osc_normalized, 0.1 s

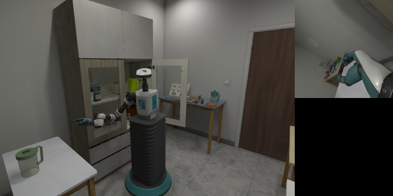R 549 -462 1005, 97 -22 9, -22 -98 0, 40, tips 15 19 124, 24 74 126, 6 74 125, -10 40 66, -21 39 60. Base. Camera 1326 879 1558, -81 -54 -23, -55 84 -1

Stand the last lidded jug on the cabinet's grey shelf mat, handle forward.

[0.000, 0.000, 0.000, 0.000, 0.000, 0.000, 0.17, 0.000, 0.000, 0.000, 0.000, 0.000, 0.000, 0.000, 0.000, 0.000, 0.000, 0.000, 0.000, 0.000, 0.000, 0.000, 0.113, -0.034, 0.036]
